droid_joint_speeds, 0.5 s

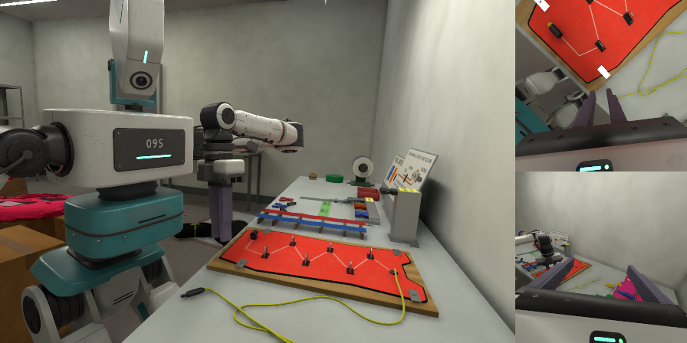R joints -2 60 74 112 -54 90 -14, 321 -397 1177, 71 69 -12, 69 -72 -3, 128. L joints 97 21 -80 119 -85 96 170, 342 25 889, 11 -4 -99, 94 -32 12, 26. Torso joints 239. Base. Camera 730 -454 1131, -52 84 -16, 84 54 5

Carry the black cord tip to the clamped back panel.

[0.00, 0.00, 0.00, 0.00, 0.00, 0.00, 0.00, 0.00, -0.13, -0.51, -0.18, -0.68, -0.07, -0.05, -0.20, 0.79, 0.000, 0.000, 0.000, 0.000]
